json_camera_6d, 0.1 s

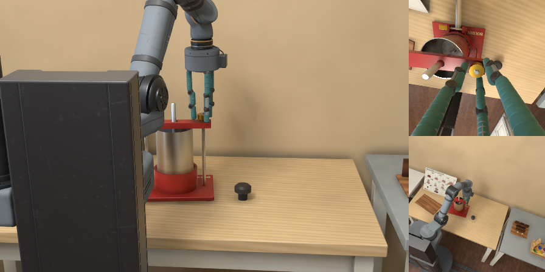R -3 -63 1730, 2 95 31, 65 -25 72, 41. Base. Camera 723, -1 -95 -31
{"arm": {"position": [-0.003, -0.063, 1.730], "rotation": [-0.763, -0.189, 0.618, 0.646, -0.250, 0.722], "gripper": 0.041}, "base": [0.000, 0.000, 0.000]}

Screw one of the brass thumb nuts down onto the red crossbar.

{"arm": {"position": [-0.003, -0.063, 1.730], "rotation": [-0.971, -0.059, 0.230, 0.237, -0.310, 0.921], "gripper": 0.041}, "base": [0.000, 0.000, 0.000]}
